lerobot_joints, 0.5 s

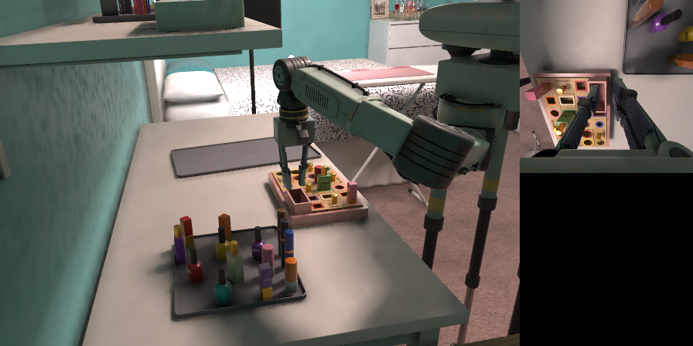R joints -32 104 70 120 -112 -100 18, 556 -201 933, 0 0 -100, 94 -34 0, 23. Torso joints 587. Base. Camera 1073 562 1344, -45 -80 -39, -86 50 -4
{"j1.pos": -31.6, "j2.pos": 103.7, "j3.pos": 69.8, "j4.pos": 119.5, "j5.pos": -112.3, "j6.pos": -99.8, "j7.pos": 17.8, "grip.pos": 19, "t1.pos": 587.3, "forward.pos": 0.0, "left.pos": 0.0, "turn_left.pos": 0.0}

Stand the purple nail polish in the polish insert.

{"j1.pos": -36.0, "j2.pos": 101.5, "j3.pos": 76.0, "j4.pos": 103.4, "j5.pos": -104.6, "j6.pos": -100.5, "j7.pos": 24.7, "grip.pos": 19, "t1.pos": 587.2, "forward.pos": -0.1, "left.pos": -0.2, "turn_left.pos": 0.0}
